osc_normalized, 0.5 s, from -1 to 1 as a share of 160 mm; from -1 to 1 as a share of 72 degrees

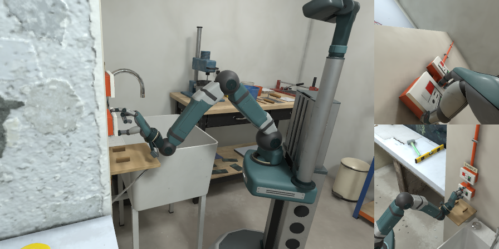R 673 263 150, 92 38 4, -3 -3 100, 47, tips 14 4 125, 14 87 125, 7 44 63. Base. Camera 290 1027 437, 14 -93 -33, -98 -16 6

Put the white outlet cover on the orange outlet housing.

[0.011, 0.017, 0.005, 0.010, -0.015, 0.004, 0.34, 0.000, 0.000, 0.000, 0.000, 0.000, 0.000, 0.000, 0.000, 0.000, 0.000, 0.000, 0.000]
